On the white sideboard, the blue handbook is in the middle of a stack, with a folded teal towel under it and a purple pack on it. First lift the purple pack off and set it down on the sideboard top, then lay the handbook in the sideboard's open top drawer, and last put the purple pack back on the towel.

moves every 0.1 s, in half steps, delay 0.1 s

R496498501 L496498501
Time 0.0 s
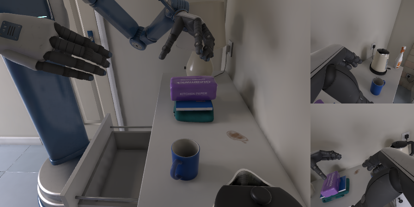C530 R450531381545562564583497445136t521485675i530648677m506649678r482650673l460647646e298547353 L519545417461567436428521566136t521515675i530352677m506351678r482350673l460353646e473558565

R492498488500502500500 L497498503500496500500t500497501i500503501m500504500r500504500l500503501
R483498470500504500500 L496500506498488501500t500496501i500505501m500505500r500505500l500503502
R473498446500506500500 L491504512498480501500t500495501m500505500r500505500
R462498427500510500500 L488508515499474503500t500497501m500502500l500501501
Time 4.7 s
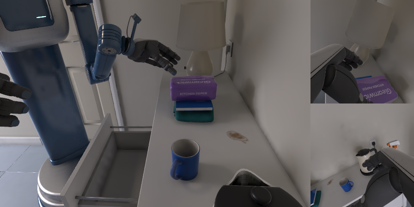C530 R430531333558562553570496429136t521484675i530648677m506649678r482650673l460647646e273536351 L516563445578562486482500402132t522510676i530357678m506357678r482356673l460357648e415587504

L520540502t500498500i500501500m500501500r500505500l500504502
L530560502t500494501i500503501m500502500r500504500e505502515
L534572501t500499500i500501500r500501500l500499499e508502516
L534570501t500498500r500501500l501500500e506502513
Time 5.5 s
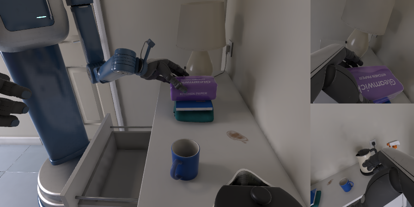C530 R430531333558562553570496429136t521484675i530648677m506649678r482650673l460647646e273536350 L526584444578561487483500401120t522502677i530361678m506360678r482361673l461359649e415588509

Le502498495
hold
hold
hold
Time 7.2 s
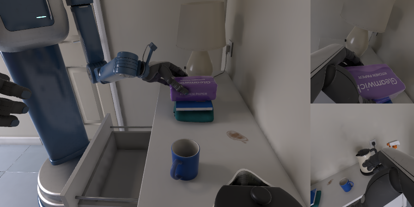C530 R430531333558562553570496429136t521484675i530648677m506649678r482650673l460647646e273536351 L527586444578562486483500402097t522496676i530377678m506378678r482378673l461377655e415588510

L500490500t500479500i500510500m500506500r500504500l500502500
L501472497t500481499i500511500m500507500r500506500l500504500
L506456481t500485499m500507500r500507500l500505500
L514452455t500490500i500507500r500507500l500505500e535488441
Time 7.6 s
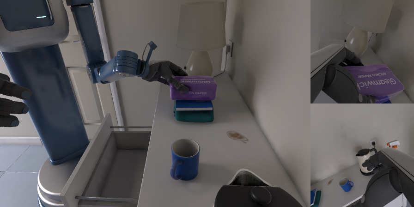C530 R430531333558562553570496429136t521484675i530648677m506649678r482650673l460647646e273536351 L527584443578562486482500402081t522483677i530382678m506380678r482380673l461380655e416587509

L519462428t500493500r500507500l500504500e549482428
R501498502 L525480409t500494500i500504500l500503500e558478425
L529494401t500495500i500503500m500503500e556472423
L529498401t499495500m500502500e554468424
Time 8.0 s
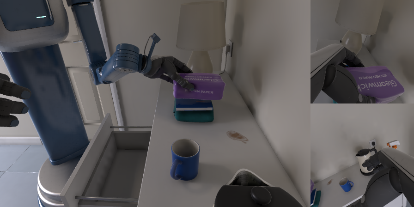C530 R430531333558562553570496428136t521484675i530648677m506649678r482650673l460647646e273536350 L531577429578562487483501401081t522485677i529383678m506383678r482385673l461385655e425584495

L526496400t499495500i500502500e558464429
L526496400498504501500e557460427
L528498399t500494500e553456427
L526498400e552450425
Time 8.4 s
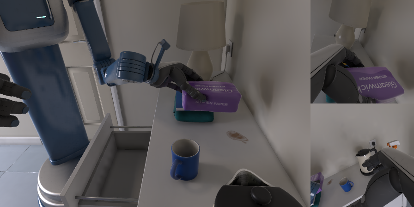C530 R430531333558562553570496429136t521484675i530648677m506649678r482650673l460647646e273536351 L537577407578561488483501401085t522489677i529383678m506383678r482386673l461385655e437577479

L525514407e549448434
L520540419e543452447
L514564444m500501500e529468467
L506578475t500494500e515486488
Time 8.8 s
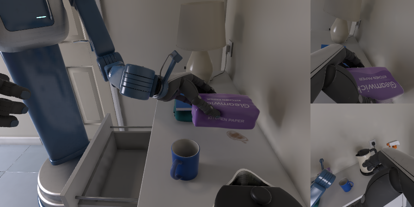C530 R430531332558562553570496428136t521484675i530648677m506649678r482650673l460647646e273536351 L542579389578561488483501401085t522490677i529383678m506383678r482386673l461385655e447566465

L501580496i500502500e501498502
L499570504
L498554505499504503500
L495538504t500492500
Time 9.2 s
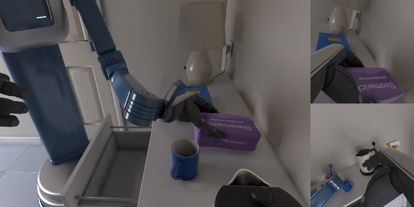C530 R430531333558562553570496429136t521484675i530648677m506649678r482650673l460647646e273536351 L544597383578561487483501402086t522490677i529382678m505383678r482386673l461385655e448564463

L497524503m500502500
L499514503
L499508504
hold
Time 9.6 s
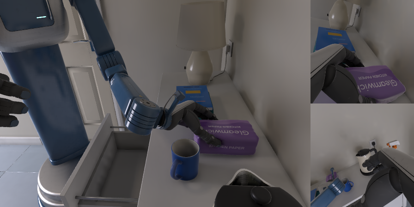C530 R430531332558562553570496429136t521484675i530648677m506649678r482650673l460647646e273536351 L544603383578561486481501402086t522490677i529382678m505383678r482386673l461385655e447565463

Lt499493500
hold
hold
hold
hold
hold
hold
Lt499494500
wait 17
L499498503
hold
hold
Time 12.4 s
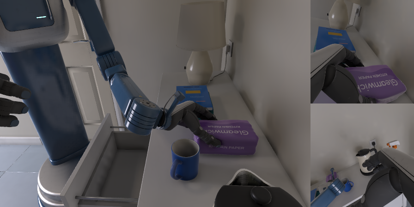C530 R430531333558562553570496429136t521484675i530648677m506649678r482650673l460647646e273536351 L543604383578561485481500402086t523490677i529382678m505383678r482386673l461385655e447565464

L501498504
Lt498494500i501501499m500501499r500502500
Lt498501501i501495500m500494500r500494501l500492500
L501500502t498510501i500485501m500484500r500482500l501485498
Lt499514500i500481500m500480500r501477499l500478495
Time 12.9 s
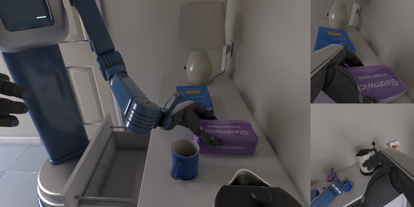C530 R430531333558562553570496429136t521484675i530648677m506649678r482650673l460647646e273536351 L544604383577562486481501402090t523492677i530380678m505381678r482384674l460383655e447565464

Lt499512499i500486499m500485499r501481498l500484495
Lt500508499i500494499m500493499r500491499
L499492504r500498500
L495472504t500499500
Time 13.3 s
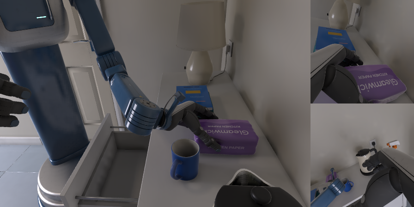C530 R430531333558562553570496429136t521484675i530648677m506649678r482650673l460647646e273536351 L544604383577562486481501402125t521507676i530361678m505360678r482359672l461363651e447565464

L489448504
L483422506500502500500
L479410514501506502500
L480414528506516504500m500501500e512518540
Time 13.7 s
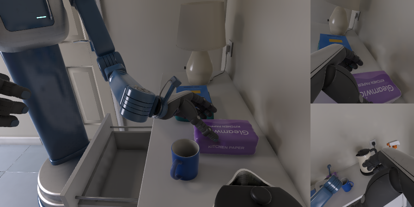C530 R430531332558562553570496429136t521484675i530648677m506649678r482650673l460647646e273536351 L541594383577562485480501402124t521506677i530361678m505360678r482360673l462364651e446567465

L483432542510526505500e519526566
L490456550513532506500e522530581
L492476551513534506500e521528586
L494486551513536508500
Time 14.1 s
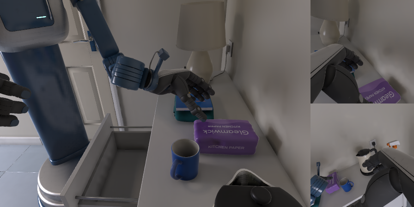C530 R430531333558562553570496429136t521484675i530648677m506649678r482650673l460647646e273536351 L536579391569568475460506408124t521506676i530361678m505361678r482360673l462364651e449572479

L494486551513536508500
L496486550513536508500
L496488550513534508500
L496488548512534509500e530500585
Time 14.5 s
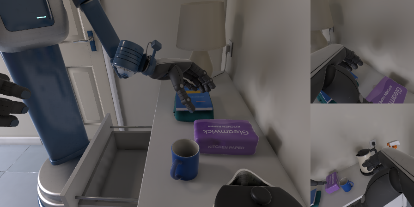C530 R430531333558562553570496429136t521484675i530648677m506649678r482650673l460647646e273536350 L534577400556575465437511423124t521506676i530361678m505361678r482360673l462364651e453577498

L496490548512534509500e534494586
L496492548513536508500
L496496548514536510500
L496494548512536511500
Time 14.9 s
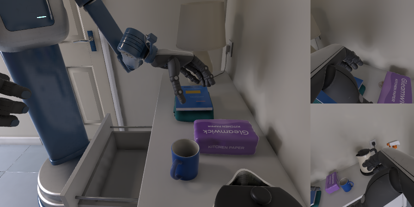C530 R430531333558562553570496429136t521484675i530648677m506649678r482650673l460647646e273536351 L532576409543581460420513441124t521506676i530361678m505361678r482360673l462364651e460576517

L495496546512534509500
L495500546513534508500e532474580
L495502546514536510500e537468580
L495502546512536511500e534466579
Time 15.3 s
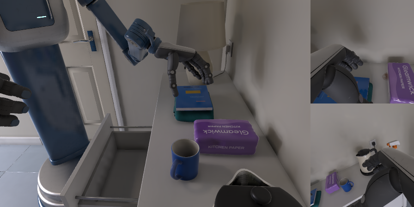C530 R430531333558562553570496429136t521484675i530648677m506649678r482650673l460647646e273536351 L530577419525588460406512468124t521506676i530361678m505361678r482360673l462364651e465572535

L495504546512534511500e531464576
L494506544512534509500e532458574
L496506544513536508500e531454572
L494508544514536510500e530450568
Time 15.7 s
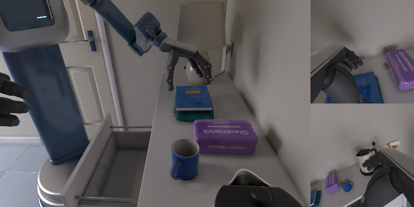C530 R430531333558562553570496429136t521484675i530648677m506649678r482650673l460647646e273536351 L528579429508593464400507495124t521506676i530361678m505361678r482360673l462364651e472564553

L494508544512534511500e530448562
L496508542512532509500e528448556
L496508537512530509500e527452546
L495504529509524507500e522460533
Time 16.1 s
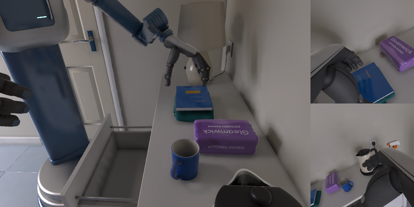C530 R430531333558562553570496429136t521484675i530648677m506649678r482650673l460647646e273536351 L526581438494596473402499521124t521506676i530361678m505361678r482360673l462364651e478553568

L496502520506516504500e515472520
L498500511
hold
L498498501500500500500
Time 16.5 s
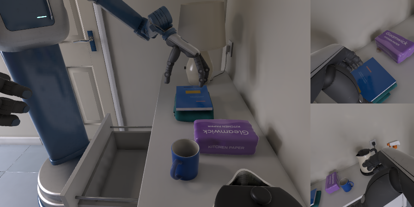C530 R430531333558562553570496429136t521484675i530648677m506649678r482650673l460647646e273536351 L525582442488597478405495531124t521506676i530361678m505361678r482360673l462364651e481546574

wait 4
L496498499
L494498500
hold
hold
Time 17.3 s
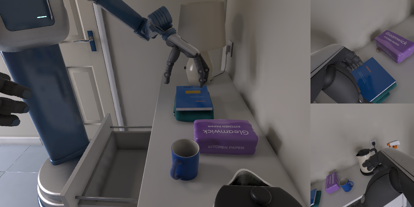C530 R430531333558562553570496429136t521484675i530648677m506649678r482650673l460647646e273536351 L525582441488597478405495531124t521506676i530361678m505361678r482360673l462364651e481547573

L498496501
Lt501496500i500501501m500495500r500494500l499496498
Lt503482500i501484495m501483497r498484496l499494497
Lt503482500i502484495m501483497r497484496l497495498
Lt502487500i502484495m501483497r497484495l497495498
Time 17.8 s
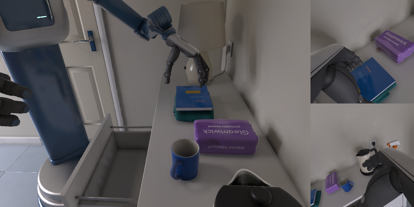C530 R430531333558562553570496429136t521484675i530648677m506649678r482650673l460647646e273536351 L525582441488597478405495531123t522503677i530360678m505358678r482355673l462363651e481547573

Li502484493m500483495r498484494l497495498
Li501484493m500483495r499484493l498495497
Li501485492m500486495r499485492l498495497
Li501488493m500491497r499485491l499495497
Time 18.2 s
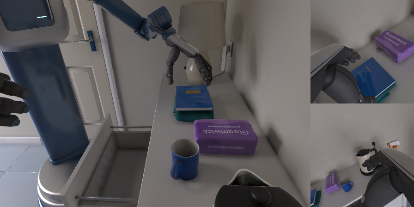C530 R430531333558562553570496429136t521484675i530648677m506649678r482650673l460647646e273536351 L525582441488597478405495531134t524486677i533332668m506330671r479330664l458358649e481547573

Li501494496m500493498r499488493
Li501494496m500495499r499492495l499495497
Li500498499m500495499r500494496l498495497
Lm500495499r500495497
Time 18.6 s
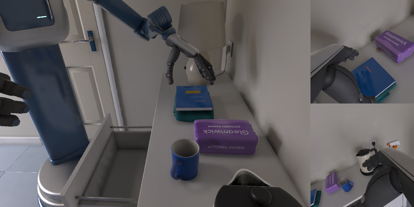C530 R430531333558562553570496429136t521484675i530648677m506649678r482650673l460647646e273536351 L525582441488597478405495531136t524486677i534321662m506318668r477313654l458357648e481547573

Lm500495499r500496497l498495497
Lt500503500i500498499m500495499r499496498l499495497
L499510503t499505500m500495498l499495497
L501528502t501508500i500499499m500494498l499495497
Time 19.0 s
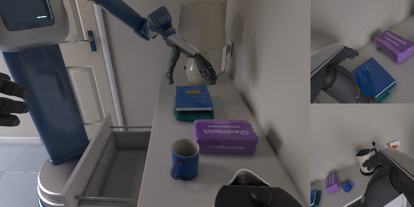C530 R430531333558562553570496429136t521484675i530648677m506649678r482650673l460647646e273536351 L525582441488597478405495531136t524487677i533322662m506312667r477308651l457355647e481547573

L501542502t502510500m500495498l499495497
L501548504t503512499l499495497
L501546504t501513499l498495497
L501538502t501512498l498495497
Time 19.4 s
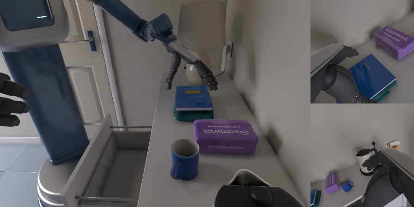C530 R430531333558562553570496429136t521484675i530648677m506649678r482650673l460647646e273536351 L525590442488597478405495531136t526500677i534321661m506305664r476305650l457351645e478549574

L501528502t501508499l498495497
L499522503t500503500l499495496
L499514503500500500500t499500500l499495496
Lt497498500l498493495
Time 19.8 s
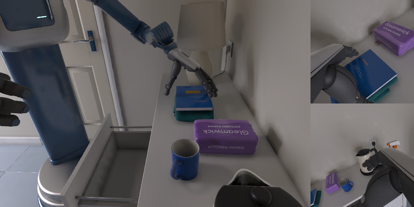C530 R430531333558562553570496429136t521484675i530648677m506649678r482650673l460647646e273536350 L526597442488597478405495531136t527512675i534321661m506305664r476305650l455345641e476551574

Ll497492493
Lt501499500
Lt504500500
Lt504500500
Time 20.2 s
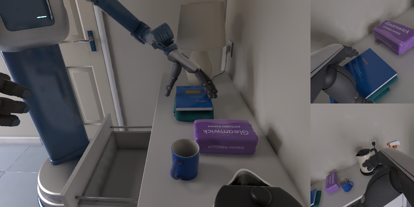C530 R430531333558562553570496429136t521484675i530648677m506649678r482650673l460647646e273536351 L526598442488597478405495531136t525510675i534321661m506305664r476305650l452336633e475551574

Lt503500500
Lt502500500
hold
Lt499500501i499505504m500506504r501507505l501502502
L501488502t492498501i496540517m500550514r506549523l509520515
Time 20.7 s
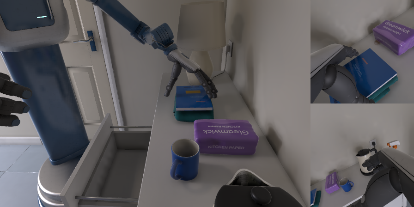C530 R430531333558562553570496429136t521484675i530648677m506649678r482650673l460647646e273536351 L526598442488597478405495531136t530510675i534321661m506305664r476305650l452335632e475551574

L504472501t492494501i496542516m500552513r506550521l509523516
L504464501t494491500i498534509m500531506r503538511l506520513
L502466499t498492501i500516502m500504501r501515502
L500474500t500495500i500511500r500510501l500505503
